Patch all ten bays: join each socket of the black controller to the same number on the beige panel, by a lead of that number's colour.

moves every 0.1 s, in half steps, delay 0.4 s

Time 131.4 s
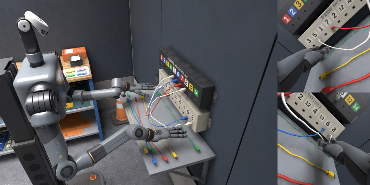C532 R534703443540592504588461525049t573587585i534648589m506656598r478647595e416679391 L502702555536592517412539474048t571413586i534354593m506343597r478352593e375683539

R534524510i498487516m500488513r501488513 L535522482i499510511m500512513r501511512e532498497
R559538517t501497502i498487514m500486514r501489511 L565536475i499509510e558492511
R585544524i499488511m500484514r502486512 L593544478502502500500i499506505m500513511r501512511e585482520
R589536526i498485511m500480513r502481512 L599538491i499505503m500518513r502516512e591474518
R575522522i500499501m500499501r500499500 L584526506500500500500i499505503m500518511r502517511e582474510
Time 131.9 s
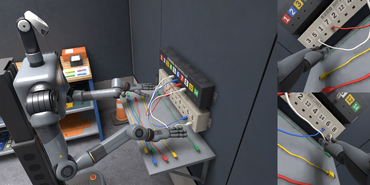C532 R535703443540592504588461525044t570590584i534646592m506655599r478646596e417679392 L503703554536592518412539474046t571413586i534356595m506345599r478354595e376683538

R547516514t499501499i500498502m500498502r500498501 L554518511i499505503m500512507r501508504
R520516507t497503499i500496502m500494503r501494503 L522516505i499506502r501506502
R502516500t495504498i499493504m500489506r501489506 L504516502i499507502
R496510498t494504498r501493504 L498512500i501492493m500502501r500503502
R476508493i499495503m500495502r501494503 L476506493t498499499i500500499m500503502r500505503
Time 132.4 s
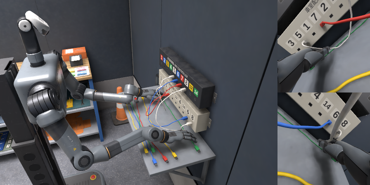C532 R554713449539592504589461526026t571587586i531627611m506632619r480624614e433677403 L525712551535592518411539475026t571413586i531372611m506370620r480376615e397678542

R447504485t505497502i499495503m500500499r500501500 L445504485t500499500i500504502m500499500r500500501
R425500476t506496502m500501499r500501500 L423500480m500499500
R419496476r500502499 L417500476t501501500r500498499
R431498481 L429500479m500501500
R449502486e455502472 L449502486
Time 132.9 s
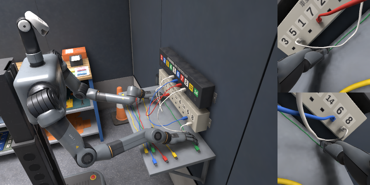C532 R555717449539592504588461526016t565591584i531622614m506624623r481617618e433677405 L526716551536592518412539475022t571413586i531374611m506375623r481383618e398678540

R474496493e479498477 L474496493
R496486498e499496488 L494486498
R500468500e505496488 L500468500
R492450498 L494450498
R494450496494504502500 L494450502506496506500
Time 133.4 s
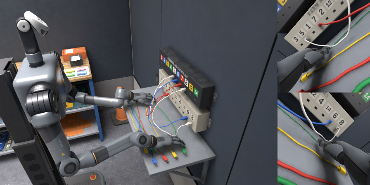C532 R537716444540592504588461525018t571587586i530618616m506625622r481618617e416681396 L507716546536592518412540475018t571413586i530382616m506375623r481382617e380683538

R508462492484512505500i500501499 L503462512511488513500e532494505
R527472489474520507500 L517470523517480519500e556492499
R537472490468526508500 L525472529523474523500e574486499
R539470488466528508500 L527468531527472525500e586476512
R537468486466528508500 L525466531527470527500e590468510
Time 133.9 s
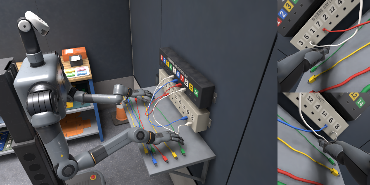C532 R535707443539592502589462525018t571587586i530617616m506625622r481618617e417680393 L505707546534592520411538474019t571413586i530382616m506375623r481382617e379682540

R537468486464528508500 L522464533527470527500e588464500
R537468486463528510500 L523466531525472525500e588456504
R535472488468526508500 L521472529523476523500e578454508
R528478491474520507500 L517476527519478519500
R516486495484512503500 L511484517511486513500
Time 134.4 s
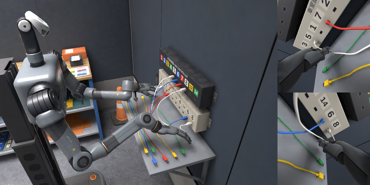C532 R543699438529590467596474513018t571587586i530618616m506625622r481618617e432677403 L510699554507590544412526460019t571413586i530382616m506375623r481382617e399677542

R506492496 Lt499499500
R500496498498502500500 L498498502502500500500
hold
hold
L502500500t499499500
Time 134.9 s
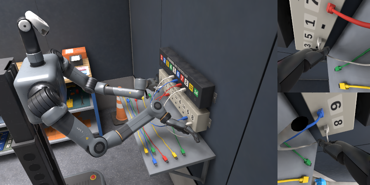C532 R551692434513579440598482498018t571587586i530618615m506625622r481618617e447670413 L514692561479579558418518446019t572414586i530382616m506375623r481382617e417667541

R500502500
R500502500
Lt498498500
hold
hold
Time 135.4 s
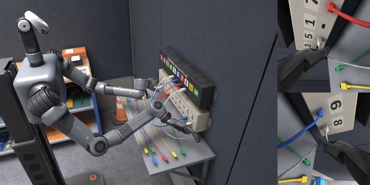C532 R551692434513578439598482497019t571587586i530618615m506625622r481618617e447670414 L514691562479578559418518446019t572413586i530382616m506375623r481382617e417667541

hold
hold
Lt501502501i500501501
Lt506518511i500503503m500518505r501507502
Lt497551530i499509506m500552499r504538504
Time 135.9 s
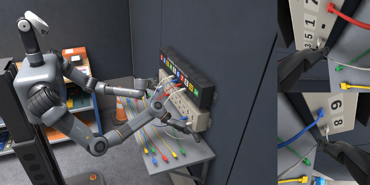C532 R551692434513579439598482498019t571587586i530618615m506625622r481618617e447670414 L514691561479578559418518446018t571413587i530382616m506375623r481382617e417667541

Lt467579536i499510506m500572473r506569483
Lt448577524m500559453r505564455
Lt454552508i500506503m500529459r502537450
Lt473527497r500510469
Lt483516495m500502493r500502490
Lt485512494m500500495r500500495
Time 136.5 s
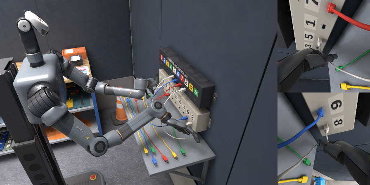C532 R551692434513579439598482498019t571587586i530618615m506625622r481618617e447670414 L514691561479578559418518446033t568458615i530389621m506428620r485423619e417667541

Lt488509495
Lt493504497
Lt498500500
Rt505491506i500498502m500492503r500498501 Lt501499501
Rt504466522i499493505m500466504r502477505 Lt503497502
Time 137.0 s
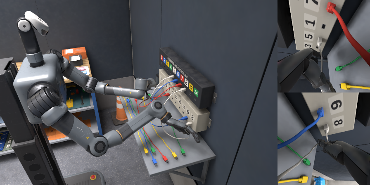C532 R551692434513579439598482498019t571587586i530618615m506625622r481618617e447670414 L514691562479578559418518446073t515515621i529395624m506457578r487460569e417667541

Rt484434535i499489507m500428482r505439493 Lt504497501
Rt446414529i499489506m500433459r506428462 Lt504497502
Rt445433515m500459451r503452450 Lt504497502
Rm500490473r501483459 Lt503497502
Rt486485497m500497491 Lt502499501
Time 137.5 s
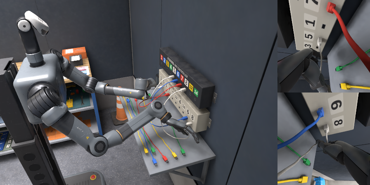C532 R551692434513579439598482498022t576576594i530616617m506613626r482612619e447670414 L514691562479578559418518446075t511517619i529395624m506457575r487460567e417667541

Rt494495498m500499495
Rr500500498
hold
hold
hold
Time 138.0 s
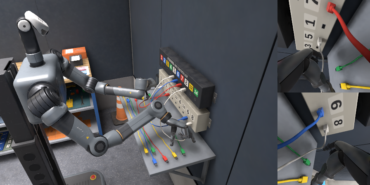C532 R551692434513579439598482497070t520489623i529605623m506545579r487541569e447670414 L514691562479578559418518446071t516513622i529395624m506457575r487460567e417667541

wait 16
R502504500500498500500t500508502i499490502 L502504502t500489502i499505501
R504508500t500514502i499484502 L502508502500502500500t500483502i499510501
R504510500500498500500t500514501i499485501 L504510502t500483501i499511500
R504508500502496500500i499489500 L504510502500502500500t500488500i499512500
R504508500t500504500i499489500 L504510502500502500500t500489500i499512500
R504508500500498500500i499489500 L502508502500504500500t500486500i499513500
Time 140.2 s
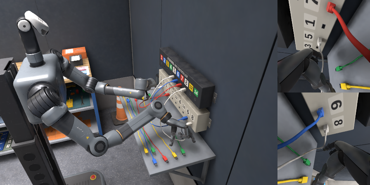C532 R551692434513579440598482498068t517489622i529603624m506544575r487541567e447670414 L514692562479578559418518446068t517511622i529396624m506457575r487460567e417667541

R504508502500498500500t500487498i499489500 L504508502t500485500i499512500
R502508502500496500500i499488500 L504508502i499512500
R502508500t500491499i499488500 L504508500498502500500t500493500i499512500
R504508498t500508500i500499499r500500499 L502508500t500494500i499511500
R504506500500498500500t500503500i500497499 L502508502500502500500t500501500i500503500m500500499r500500499
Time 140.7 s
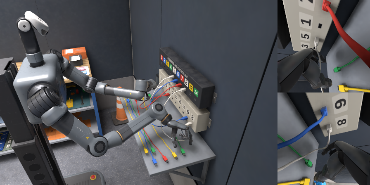C532 R553695434514579440598482500042t517504624i527581625m506544575r487541567e447670413 L515694562480578559416518448035t517488624i527417625m506457575r487460567e417667541

R502506502t500507500i500497500 L502508502t500494498i499507498m500500498r500500498
R502506500500498498500t500508499i500497500 L502506502500502500500t501488497i499512496m500500497r500500497
R502506500t500511500i500497500 L502506502t501487497i499513496m500500497r500500497
R502506500500498500500t500511500i500499500 L502506502500502500500i499508498m500500497r500500497
R502504502t500512500 L502506502t500495499m500500497r500500497
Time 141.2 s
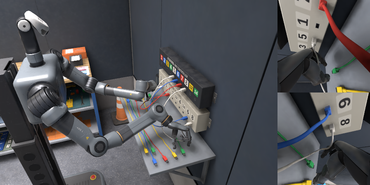C532 R553697434516579441598482502043t517498624i526570625m506544575r487541566e447670413 L516696562482579559416518449014t517476624i525433625m506457575r487460567e417667541

R502504500t500512500 L502506502t500496500i500502500m500500497r500500497
R504504500500498500500t500512500 L502508502t500499501i500500501m500500497r500500497
Rt500512500 Lt499502501i500498502m500500497r500500497
R502502502t500502499i500496499 L502506502t499503501m500500497
R502502502t500506499i499491498m500500498r500500498 L502506502500500502500i500498501r500499499
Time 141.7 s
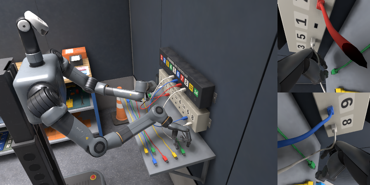C532 R554699434517579441598482504027t517511624i525565625m506544575r487541566e447670413 L517698563483579559415519451000t518463621i524446621m506456571r487460562e417667542

Rt500503500i500501500m500500501r500500501 Lt499502501m500499500r500499500
Rt500504500i500499500m500499500r500500501 Li500498501m500500502r500499502
Rt500500501i501505501m500500501 Lt500502501m500500503r500500503
Rt500501500i500499500 Lm500500503r500500503
Ri500503501 Lm500500503r500501503
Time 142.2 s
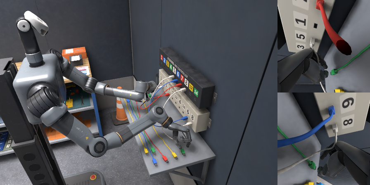C532 R554699434518579441598482505013t517524623i525561624m506544574r487541566e447670413 L517698563484579559415519451000t517464622i524444623m506456566r487459558e417667542

R500504502500504500500 L500508504502500504500
R496514506500520502500 L500520508502506504500m500500502
R493526512498532502500 L497532514502508504500r500500501
R495530512498524500500 L495542512502506504500r500500501
R500528506 L498544508m500500501
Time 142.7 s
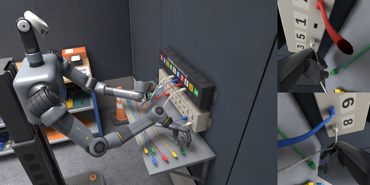C532 R554699434518579441598482505010t517527624i525563625m506544575r487541567e447670413 L517698563484579559415519451001t517467623i524442624m506456570r487459562e416667542

R500524498500502500500 L500532502502500504500t499504501i500495501m500500503r500500503
R500516498 L498520498t499507501i500492501m500500503
R500508500 L498516500t500508501
Lt500506500
Li500499500
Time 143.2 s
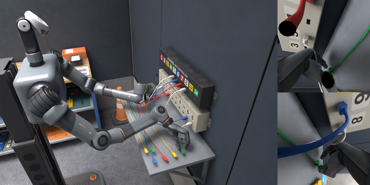C532 R553705436507579439598482488011t517528623i525565625m506544575r487541567e450668420 L517705565487579560412519456001t517467623i524442624m506456572r487460564e414669543

hold
L500500500500500500500
Lt501500500
Lt501499500
hold
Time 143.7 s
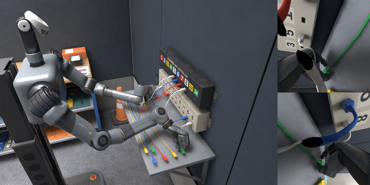C532 R553707436507579439598482488011t517528623i525565625m506544575r487541567e449668420 L517707565486579559412518455013t516475624i525435625m506456575r487460566e414669543

Lt500498500
hold
hold
Lt499499500
L500498498
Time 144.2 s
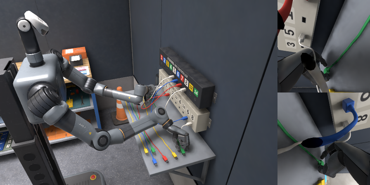C532 R553707436507579439598482488011t517528623i525565625m506544575r487541567e449668420 L517707565486580559413518455012t517474624i525435625m506456575r487460566e414669543

L500486496
L498472490
L497464482
L493462474
L490460465
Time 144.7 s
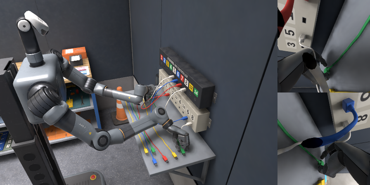C532 R553707436507579439598482488011t517528623i525565625m506544575r487541567e449668420 L517706565486579559413518455010t517472624i525435625m506456575r487460566e414669543

L488460457
L486460453e506494506
L486460455e508492510
L486458461
L488458465
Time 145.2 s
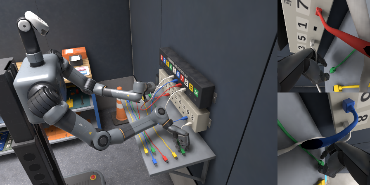C532 R553707436507579439598482488011t517528623i525565625m506544575r487541567e449668420 L515697558486579559413518455010t517472624i525435625m506456575r487460566e414669542

L489456471
L493458478
L495464486
L496474492
L498488496t500501500i500501500
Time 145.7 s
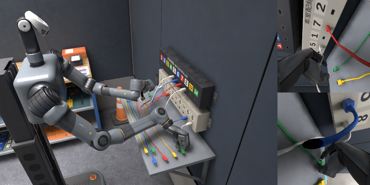C532 R553707436507579439598482488011t517528623i525565625m506544575r487541567e449668420 L511685548486579559412518455010t517472624i525434625m506456575r487460566e415669541

hold
hold
L500498496492500498500t500504500i500497500
L502496490484500495500t500511499i501490499
L505496486474500493500t500518499i502483499
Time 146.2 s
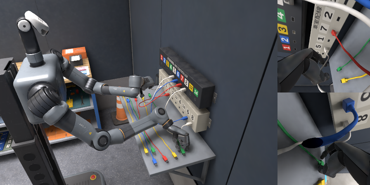C532 R553707436507579439598482488011t517528623i525565625m506544575r487541567e449668420 L510679545486579559412518455010t517472624i525435625m506456575r487460566e417668540

L507494484468500491500t500521499i502480499e500500504
L507494484466500490500t500517499i502483499e499496516
L509494484466500490500t500504500i500496500e499494518
L509496482464500490500t500496501i500504501e495498514
L507496482465500488500t500494501e494502508
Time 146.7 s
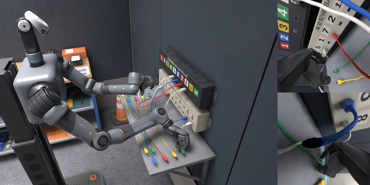C532 R553707436507579439598482488011t517528623i525565625m506544575r487541567e449668420 L511678542489588547413515453030t517486623i526422624m506456575r487460566e416668539

L507498482465500488500e492504508
L507496484466500490500t500498500e491502512
L505498486470500493500e492504506
L504500490476500493500
L504500492484500495500
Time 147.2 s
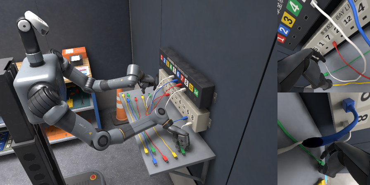C532 R553707436507579439598482488011t517528623i525565625m506544575r487541567e449668420 L513677536499599517414507449039t517492624i527416625m506456575r487460566e415668542

L502498494490500498500
hold
hold
hold
hold
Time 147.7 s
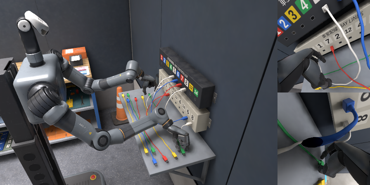C532 R553707436507579439598482488011t517528623i525565625m506544575r487541567e449668420 L515677533505600495414501448037t517490623i527417625m506456575r487460566e413669543

hold
hold
L495500524504500500500t500498500i500503500
L492500550510500502500t500493500i499509500
L489500570522500507500t500490500i499512500
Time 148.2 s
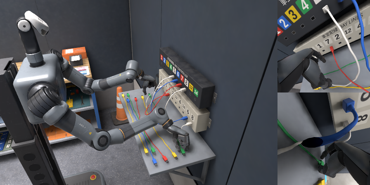C532 R553707436507579439598482488011t517528623i525565625m506544575r487541567e449668420 L515677532505600494414501448037t517490623i527417625m506456575r487460566e413669543

L486498579536500510500t500490500i499512500
L486498579541500512500t499491500
L488502578543500512500t500492500i500506500
L495516574543500512500t500501500i500504499
L503534566543500512500t500496499i499509498m500500498r500500498
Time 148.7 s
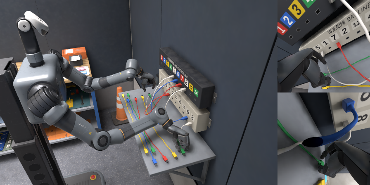C532 R553707436507579439598482488011t517528623i525565625m506544575r487541567e449668420 L513677544502600506414504449024t517483624i526427625m506456575r487460566e412669547

L516558543541500512500t500497500i500501500m500500501r500500501
L525576517540500510500t500496500i500502500m500500501r500501500e518490495
L526576497528500507500t500500501i500497501r500500501
L521564489514500503500t500499500
L513544489
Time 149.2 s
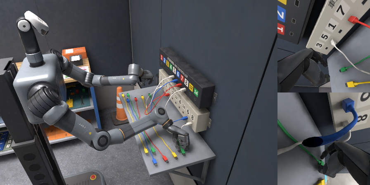C532 R553707436507579439598482488011t517528623i525565625m506544575r487541567e449668420 L511682565491589545413515452012t517475623i525438624m506456574r487460566e411665556

L504528494t500499500i500499500
L502512496
L500504498
hold
hold
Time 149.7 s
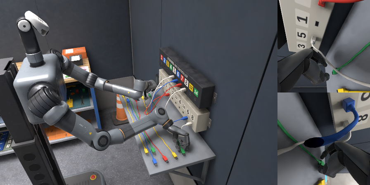C532 R553707436507579439598482488010t517528623i525565625m506544575r487541567e449668420 L517698565486579559413519455010t517473624i525435625m506456575r487460567e416664552

L500512500502500500500
L500526498
L500530498
L500528498
L500522498
L500514500
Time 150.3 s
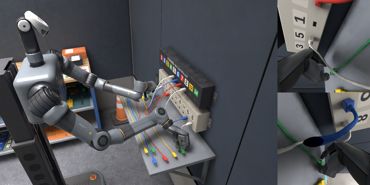C532 R553707436507579439598482488010t517528623i525565625m506544575r487541567e449668420 L517700564487579559413519455010t517472624i525435625m506456575r487460567e416664551

L500506500
hold
hold
hold
hold
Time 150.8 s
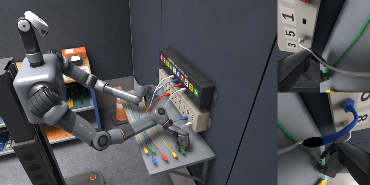C532 R553707436507579439598482488010t517528623i525565625m506544575r487541567e449668420 L517706564487579560413519455010t517472624i525435625m506456575r487460567e416665549

Rt500504500i500494500 Lt500494500i500504500
hold
Rt499504500i499494499 Li500505500
Rt499504500i499494499 Lt500495500i500505500
Rt500504499i499494498r500500499 Lt500497499i500503499
Rt502510497i499490496m500500497r500500497 Lt501491497i499508497m500500497r500500498
Rt503515495i499486494 Lt502486495i499513495r500500497
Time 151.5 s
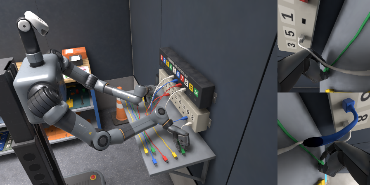C532 R553707436507579439598482488005t517531623i525561625m506544575r487541567e449668420 L517707564487579560413519455004t517468624i525438625m506456575r487460567e416665549

Rm500500497r500500497 Lt502485495i499514495m500500497r500500497
Ri499486495m500500497r500500497 Li499515494m500500497r500500497
Rm500500497r500500497 Lm500500497r500500497
Rm500500497r500500497 Lt504486496m500500497r500500497
Li499514495m500500497r500500497
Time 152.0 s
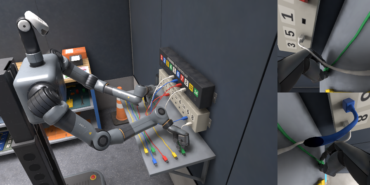C532 R553707436507579439598482488003t516532623i525558624m506544572r487541564e449668420 L517707564487579560413519455001t516466623i525440625m506456572r487460564e416665549

Ri499485494m500500497r500501497
Lm500500497r500499497
R492486500500498500500 L496488498
R482464501500494500500m500500497r500501498 L488466491m500500497
R458450496500486500500 L467452480m500499498r500499499
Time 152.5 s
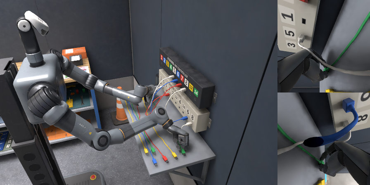C532 R553707436507579439598482488002t516533623i525558625m506544568r487541560e449668420 L517707564487579560413519455001t515465623i525440625m506456568r487460560e416665549

R422452488502474500500 L435454467e459518522
R397464481502464498500 L410466460e443524521
R391476479502456498500 L398476455e435528515
R393484481502454500500 L400478451502502502500e435526511
R395488483502452500500 L415466444500510502500e444520509
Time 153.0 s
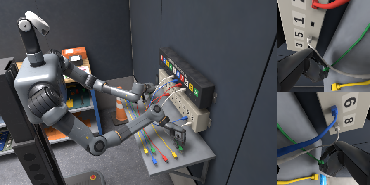C532 R547700435512579440598482496002t516533623i525558625m506544564r486542556e445671416 L512700561487579560413519455001t515465623i525440625m506455564r487458557e413666551

R396488495502452500500 L443450441500522500500e461508512
R399484515502452500500e412472414 L478438447500534500500e481496519
R410480540502452500500e435468429 L508436456498542500500e499486524
R427480563502452500500e464470448 L526440465498544500500
R446480578502452500500 L533444472498546500500
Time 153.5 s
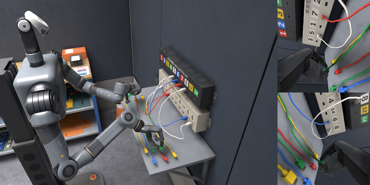C532 R519694431536580452591480536002t516533623i525558625m506544564r486542556e416679391 L488691548491579560410520461001t515465623i525440625m506455564r487458557e396672556

R460478588504450500500t505514496m500501500 L537444474498546498500
R470476593504450500500 L535442474498544498500t505486496i499515494m500500499r500499499
R476476595504452500500 L535442474496544498500
R490478596504452500500 L535442476496546498500
R512480595504450500500 L537444478498546498500
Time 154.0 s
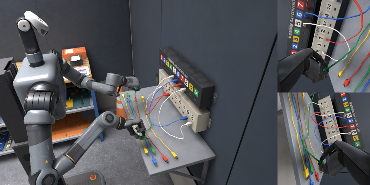C532 R499688446553581474566479572002t516533623i525558625m506544564r486542556e402671374 L493674537516580558402521499001t516465623i525440625m506455564r487458557e395669562

R542484588504454500500 L537444478498546498500
R577490574504462500500 L539444478496546498500
R601496557502472500500 L543446478496546498500
R614498541502486500500 L547450482498544498500
R619500534502494500500 L555452489498544500500
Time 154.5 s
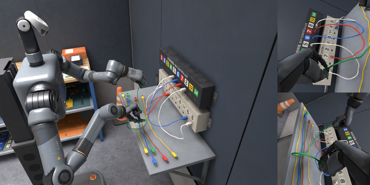C532 R497682472559580502528476593003t517532623i525558625m506545564r486542556e419668372 L503658530540580545411523539002t517466624i525440625m506455563r486457556e399662569

R619500534t501514496i499484494 L570456495496544500500
R611498531 L580464504496536498500
R593500524 L576480512498522498500
R569500517 L559494513498512498500
R544498510 L538500510
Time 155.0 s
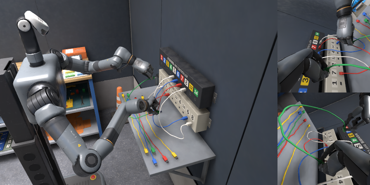C532 R524682486558580513512475596003t517532623i525558625m506545564r486542556e446659380 L517644524556580523435524572002t517466624i525440625m506455563r486457556e407651575

R524496505 L520502505
L508502502
hold
hold
hold
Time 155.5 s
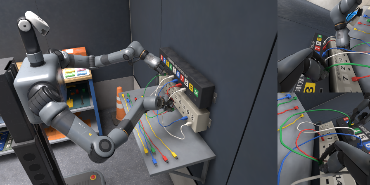C532 R543682491558580514512475596003t515532623i524557625m506545564r486542556e459653391 L533641526560579513448526581002t517466624i525440625m506455563r486457556e417641574

hold
hold
hold
hold
hold
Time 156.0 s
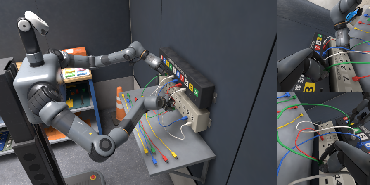C532 R544682491558580514512475596003t515532623i524557625m506545564r486542556e459652392 L534641526560579513447527581002t517466624i525440625m506455563r486457556e418641573

hold
hold
hold
hold
hold
